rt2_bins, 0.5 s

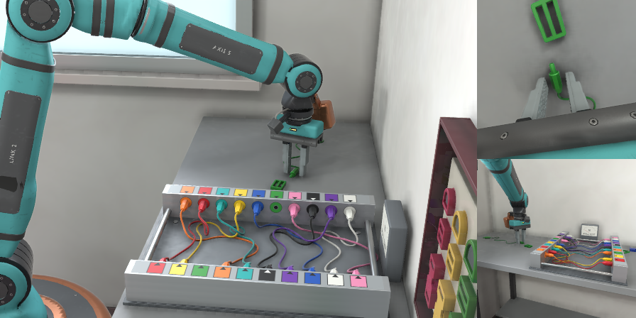R 699 234 16, 0 0 -100, -94 35 0, 27. Camera 712 -1121 651, -10 91 -41, 99 11 0

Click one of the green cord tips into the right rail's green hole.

0 128 128 128 128 128 128 254
